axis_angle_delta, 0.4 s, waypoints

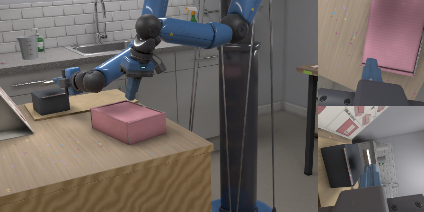R 452 -497 148, -20 -97 -10, -2 -10 99, 0. L 540 -101 151, 4 -34 -94, -92 36 -17, 0. Base. Camera 1566 650 484, -81 -51 -28, -52 85 -5

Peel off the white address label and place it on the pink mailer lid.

right position: -0.5 8.1 1.5; rotation: -0.05 -0.04 1.00 23.8; gripper: 0.0
left position: 0.0 0.3 0.0
base: 0.0 0.0 0.0
